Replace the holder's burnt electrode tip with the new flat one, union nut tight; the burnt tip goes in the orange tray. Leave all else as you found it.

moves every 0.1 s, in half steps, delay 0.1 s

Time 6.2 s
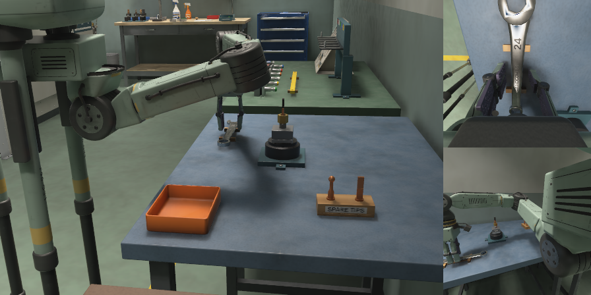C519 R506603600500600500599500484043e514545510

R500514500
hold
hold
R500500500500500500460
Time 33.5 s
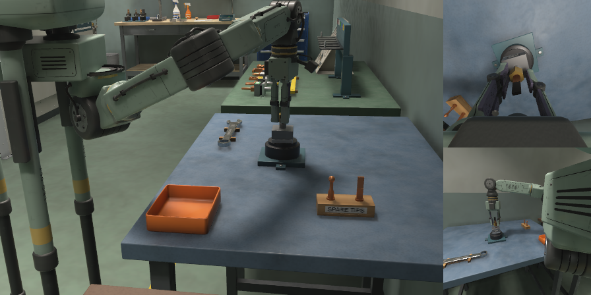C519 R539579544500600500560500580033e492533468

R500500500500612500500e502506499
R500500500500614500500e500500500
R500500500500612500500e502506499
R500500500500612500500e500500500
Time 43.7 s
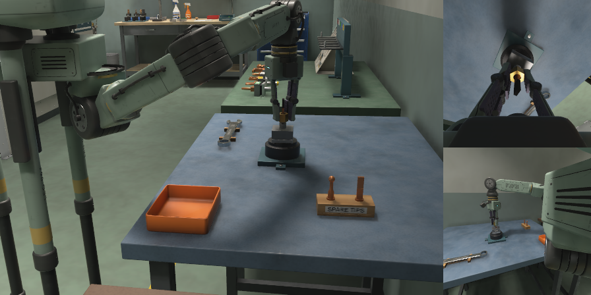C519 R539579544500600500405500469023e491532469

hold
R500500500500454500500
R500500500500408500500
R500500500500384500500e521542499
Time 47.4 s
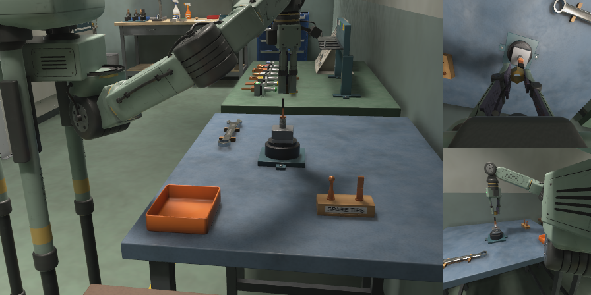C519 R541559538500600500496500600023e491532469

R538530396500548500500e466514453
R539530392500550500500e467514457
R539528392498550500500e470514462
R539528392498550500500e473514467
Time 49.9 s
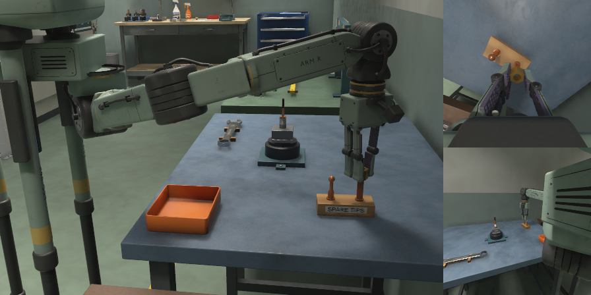C519 R568588464500600500591500541023e480546451

R500510500
R500512500
R500512500
R500512500
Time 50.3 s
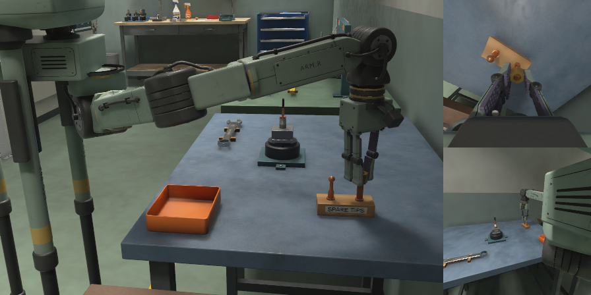C519 R568590464500600500591500541023e480547450

R500510500
R500510500
hold
hold
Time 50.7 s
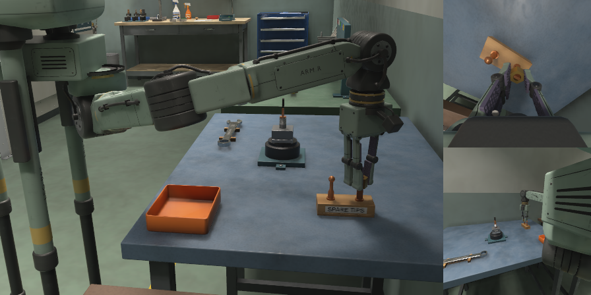C519 R568592464500600500591500541023e480548450

hold
R500500500
hold
R500508500
R500520500
R500530500e499510496
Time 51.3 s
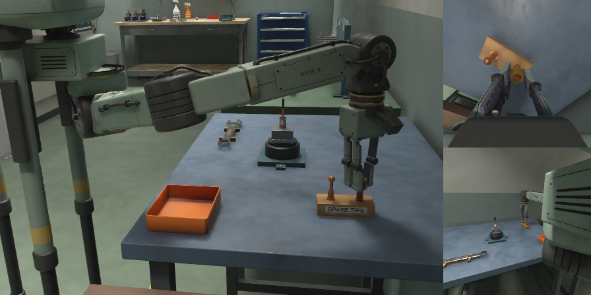C519 R568594464500600500591500541023e480549450

R500530500e499508496
R500522500
R500514500
R500508500500500500510
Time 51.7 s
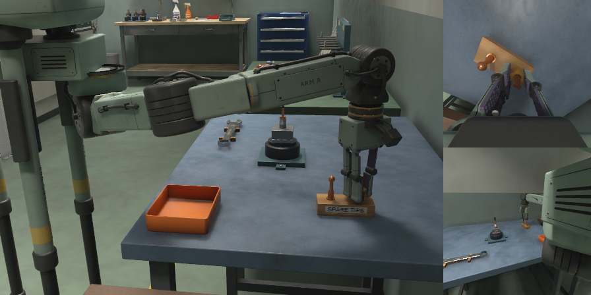C519 R568599464500600500591500541023e480551449

R500502500
hold
hold
hold
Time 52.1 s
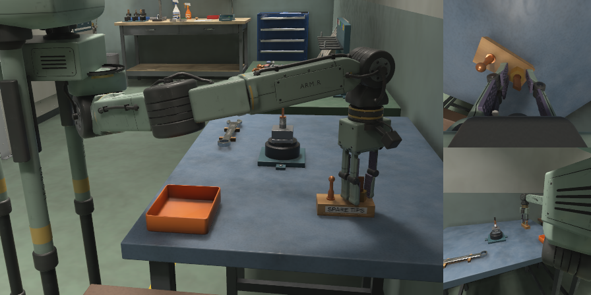C519 R568599464500600500591500541033e480551449

hold
R500488500
R500476500
R500460500
R500452500
R500442500e505468514
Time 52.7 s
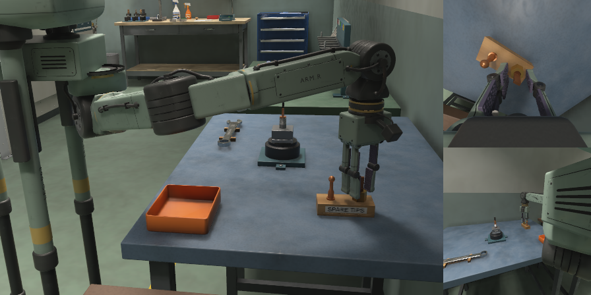C519 R568593464500600500591500541033e480548450

R499440504500502500488e504466516
R489440528500506500500e501466513
R479444559500512500500e496468509
R469454583500518500500e490468506
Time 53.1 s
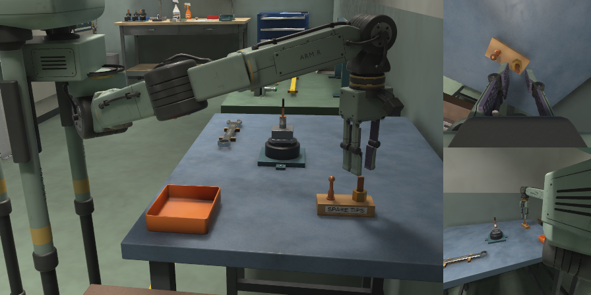C519 R566581468500600500592500539024e480542452

R466464595500520502500e494470509
R463470600501522502500e497472512
R465472601502522500500e501474515
R463470602502522500500e502472517
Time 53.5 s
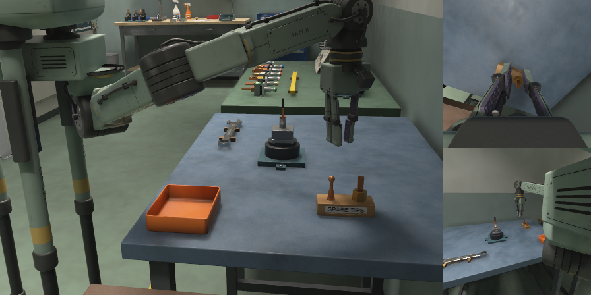C519 R560574487500600500597500525021e479536454

R463470602500520500500e507470522
R463472600500520502500e508470525
R465472601501522502500e511468530
R466470599502522500500e520482529
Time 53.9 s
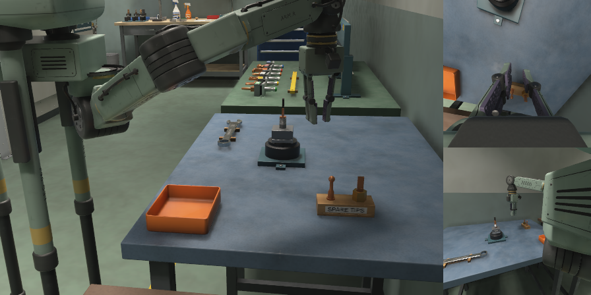C519 R552568508500600499599500510021e480529460

R463470600502522500500e527492531
R463472600502520500500
R465472601502520500500e533490541
R466476595500520500500e535496542
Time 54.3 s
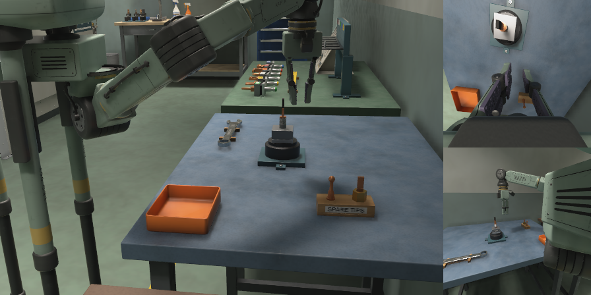C519 R545562528500600500600500495021e486526467

R469484585500518502500
R479504559500512502500
R488522530502508500500
R498522508
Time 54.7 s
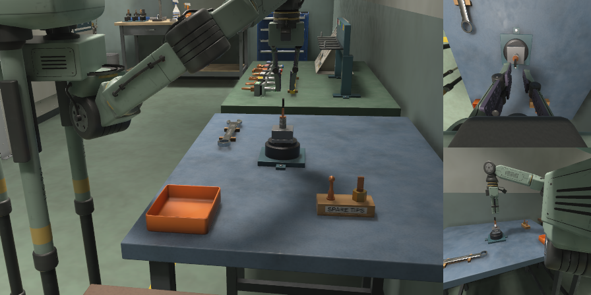C519 R539560543500600499599500484021e490526473

hold
R500500500
hold
hold
hold
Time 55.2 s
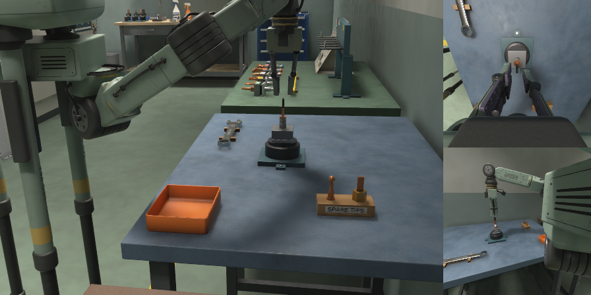C519 R539562544500600500599500483021e490527472

R500516500
R500532500
R500542500e502512492
R500538500
R498528500
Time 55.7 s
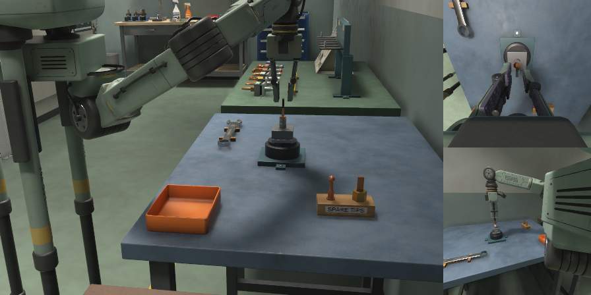C519 R539568544500600500599500483021e491529470

R500516500
hold
R500502500
R500500500500500500479
